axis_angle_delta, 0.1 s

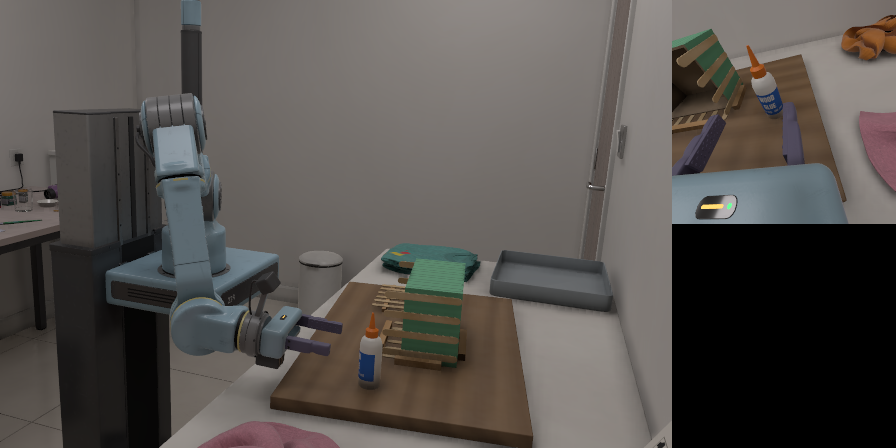R 540 -418 85, 99 12 -8, 12 -99 -1, 72. Base. Camera 823 -1197 451, -32 92 -22, 94 34 4

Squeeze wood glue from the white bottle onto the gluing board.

position: 0.0 0.0 0.0; rotation: -0.65 -0.75 0.15 0.1
base: 0.0 0.0 0.0
